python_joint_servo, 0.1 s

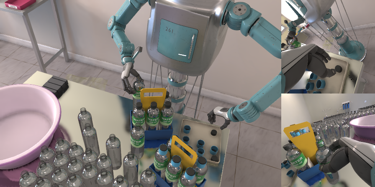R joints 0 40 -36 128 14 -37 85, 369 -70 164, 12 81 -58, 99 -15 0, 51, tips 16 14 124, 21 80 125, 4 80 125. L joints 60 73 -92 97 118 -60 -104, 301 341 81, 1 0 -100, 34 94 0, 36, tips 15 -21 124, 21 -72 125, 4 -72 125. Torso joints 443. Base. Camera 1123 385 1003, -61 -36 -71, -52 85 2
right.servo_j([-0.005, 0.700, -0.628, 2.230, 0.247, -0.644, 1.476])
right.gripper.move(0.051)
right.move_thumb(0.016, 0.014, 0.124)
right.move_index(0.021, 0.080, 0.125)
right.move_middle(0.004, 0.080, 0.125)
left.servo_j([1.044, 1.274, -1.612, 1.695, 2.056, -1.043, -1.823])
left.gripper.move(0.036)
left.move_thumb(0.015, -0.021, 0.124)
left.move_index(0.021, -0.072, 0.125)
left.move_middle(0.004, -0.072, 0.125)
torso.move(0.443)
base.move(0.000, 0.000, 0.000)

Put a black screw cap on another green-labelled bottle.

right.servo_j([-0.011, 0.698, -0.640, 2.212, 0.250, -0.621, 1.467])
right.gripper.move(0.037)
right.move_thumb(0.019, 0.037, 0.120)
right.move_index(0.021, 0.065, 0.123)
right.move_middle(0.004, 0.072, 0.123)
left.move_thumb(0.015, -0.022, 0.124)
